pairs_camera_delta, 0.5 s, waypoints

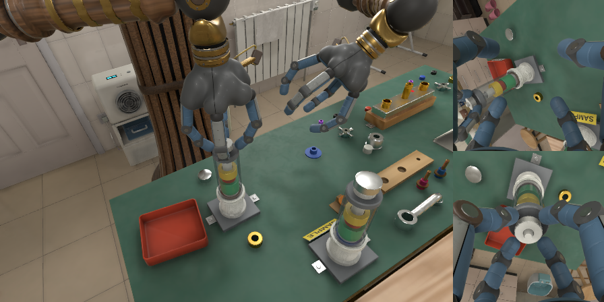R -5 -17 569, 10 74 67, 0 67 -74, 41, tips 0 -30 179, 31 0 179, 0 31 179, -30 0 179. L 184 -108 680, -60 58 55, 58 -16 80, 100, tips 0 60 179, 60 0 179, 0 -59 179, -59 0 179. Base. Camera 601, -10 -74 -67

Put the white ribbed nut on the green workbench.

R: position x=+0 y=+0 z=+0 rotation rx=+2.2 ry=+16.6 rz=+14.7 grip=+1 index index_x=+0 index_y=+0 index_z=+0 middle middle_x=+0 middle_y=+0 middle_z=+0 ring ring_x=+0 ring_y=+0 ring_z=+0 | L: position x=+0 y=+0 z=+0 rotation rx=+0.0 ry=+0.0 rz=+0.0 grip=+1 thumb thumb_x=+0 thumb_y=+0 thumb_z=+0 index index_x=+0 index_y=+0 index_z=+0 middle middle_x=+0 middle_y=+0 middle_z=+0 ring ring_x=+0 ring_y=+0 ring_z=+0 | base forward=+0 left=+0 turn_left=+0.0
